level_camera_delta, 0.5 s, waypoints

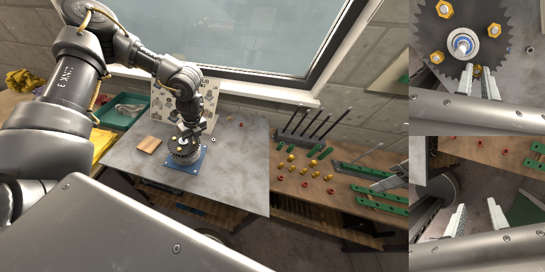R 477 356 136, 0 100 0, 98 0 18, 39. L -48 475 378, 0 100 0, 82 0 57, 16. Base. Head 22 49. Camera 607, 0 75 66, 100 0 0

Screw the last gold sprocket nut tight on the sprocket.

R500500500 L500500500500582500510 B500500500
